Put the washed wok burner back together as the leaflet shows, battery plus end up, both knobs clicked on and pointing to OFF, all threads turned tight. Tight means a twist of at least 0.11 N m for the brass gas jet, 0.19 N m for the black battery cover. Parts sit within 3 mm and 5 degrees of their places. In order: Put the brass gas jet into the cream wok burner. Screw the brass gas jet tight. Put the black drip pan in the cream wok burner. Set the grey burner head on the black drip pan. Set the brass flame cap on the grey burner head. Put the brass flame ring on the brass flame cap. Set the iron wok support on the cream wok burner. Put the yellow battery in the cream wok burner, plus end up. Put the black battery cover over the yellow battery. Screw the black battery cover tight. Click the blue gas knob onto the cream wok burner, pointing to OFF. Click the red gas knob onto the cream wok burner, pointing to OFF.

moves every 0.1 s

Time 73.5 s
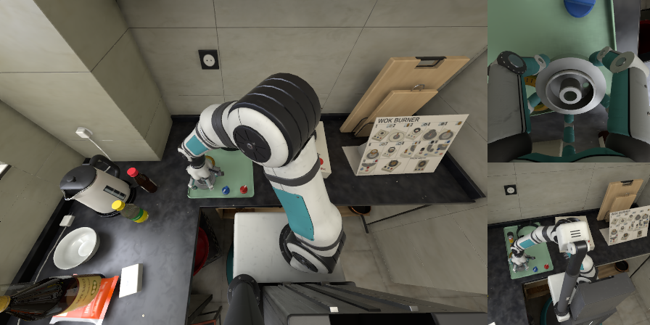C558 R452676340496600507404498471099t500444646i556482646m535548647r466547646l448482646e510540290

R535471536511498510500
R539472536512501509500i468512493l530512492
R541472534513502508500
R543472532514502507500
R546473529514502505500
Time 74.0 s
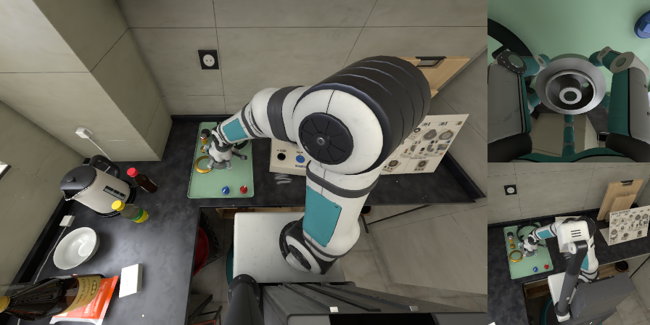C558 R469663358481595526405489470099t500444646i556482646m535549647r466547646l448483646e528532282

R548473527514503503500
R548474526514502501500
R549475526513501498500
R550478528510500495500
R550481530506499493500
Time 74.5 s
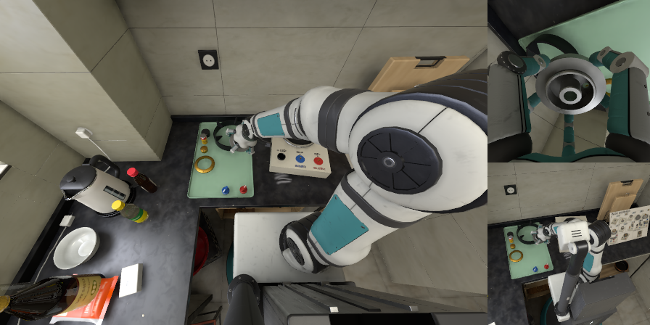C558 R497648375480584550405496469099t500444646i556482646m535549647r466547646l448483646e539529272

R550486533501499491500
R550490534497500490500
R551494534493501490500l530513491
R553497533491502491500
R554500530489502493500
